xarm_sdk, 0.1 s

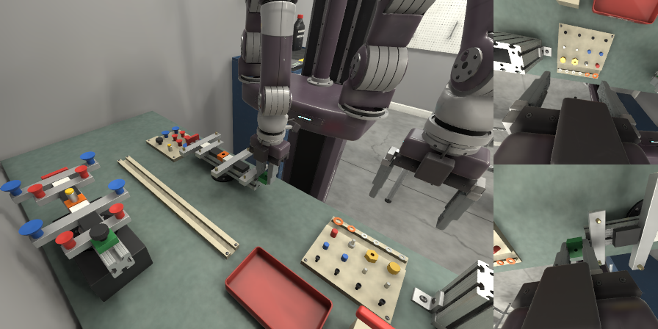R 302 60 87, 0 -1 -100, 2 -100 1, 27. L 320 371 219, 0 1 -100, 0 -100 -1, 94. Base. Camera 710 333 501, -60 -51 -61, -66 75 3
right.set_servo_cartesian([302.3, 60.5, 86.9, 179.7, -0.1, 0.9])
right.set_gripper_position(241)
left.set_servo_cartesian([320.3, 371.3, 218.5, -179.6, -0.1, 0.0])
left.set_gripper_position(850)
base.move(0.0, 0.0, 0.0)

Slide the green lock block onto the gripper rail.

right.set_servo_cartesian([302.5, 56.4, 84.9, 179.7, -0.1, 0.9])
right.set_gripper_position(1)
left.set_servo_cartesian([320.1, 370.8, 218.8, -179.7, -0.1, 0.0])
